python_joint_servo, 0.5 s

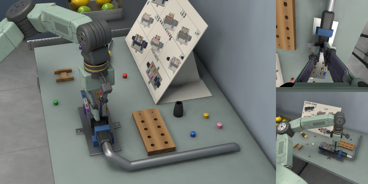R joints -44 108 71 106 67 102 12, 657 -95 87, 0 0 -100, -98 -18 0, 10. Torso joints 582. Camera 521 -1103 905, 19 78 -60, 97 -24 0
arm.servo_j([-0.776, 1.883, 1.237, 1.852, 1.173, 1.788, 0.214])
arm.gripper.move(0.010)
torso.move(0.582)

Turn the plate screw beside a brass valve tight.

arm.servo_j([-0.811, 1.995, 1.318, 1.831, 1.092, 1.689, -0.826])
arm.gripper.move(0.000)
